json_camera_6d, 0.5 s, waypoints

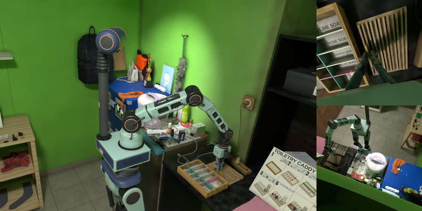R 389 422 1540, -8 92 37, 83 -14 53, 12. Base. Camera 920, 8 -92 -38
{"arm": {"position": [0.389, 0.422, 1.540], "rotation": [-0.545, -0.352, 0.761, 0.835, -0.144, 0.531], "gripper": 0.012}, "base": [0.000, 0.000, 0.000]}

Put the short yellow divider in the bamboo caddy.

{"arm": {"position": [0.389, 0.423, 1.540], "rotation": [-0.545, -0.352, 0.761, 0.835, -0.145, 0.531], "gripper": 0.000}, "base": [0.000, 0.000, 0.000]}
